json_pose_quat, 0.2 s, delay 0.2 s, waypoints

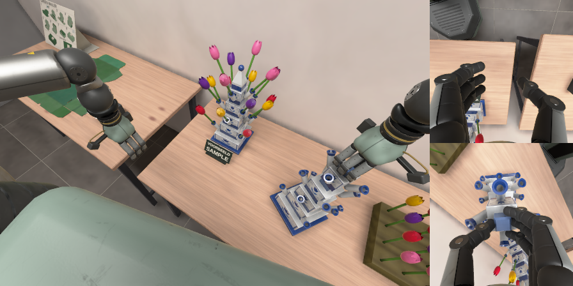R 452 -240 385, 0 0 -100, -65 76 0, 24, tips 0 -19 145, 23 12 145, 0 22 148, -23 13 145. L 367 423 276, 0 0 -100, 29 96 1, 55, tips 0 38 145, 23 -36 147, 0 -36 147, -23 -36 147. Base. Head 19 55. Camera 122 24 828, 53 18 -82, 33 -95 0
{"right": {"position": [0.452, -0.240, 0.385], "rotation": [0.000, 0.349, -0.937, 0.000], "gripper": 0.024, "thumb": [0.000, -0.019, 0.145], "index": [0.023, 0.012, 0.145], "middle": [0.000, 0.022, 0.148], "ring": [-0.023, 0.013, 0.145]}, "left": {"position": [0.367, 0.423, 0.276], "rotation": [0.002, 0.148, 0.989, 0.003], "gripper": 0.055, "thumb": [0.000, 0.038, 0.145], "index": [0.023, -0.036, 0.147], "middle": [0.000, -0.036, 0.147], "ring": [-0.023, -0.036, 0.147]}, "base": [0.000, 0.000, 0.000], "head": [0.333, 0.967]}

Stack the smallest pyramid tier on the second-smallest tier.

{"right": {"position": [0.453, -0.240, 0.384], "rotation": [0.000, 0.351, -0.936, -0.001], "gripper": 0.010, "thumb": [0.000, -0.009, 0.142], "index": [0.023, 0.013, 0.145], "middle": [0.000, 0.006, 0.142]}, "left": {"gripper": 0.056}}
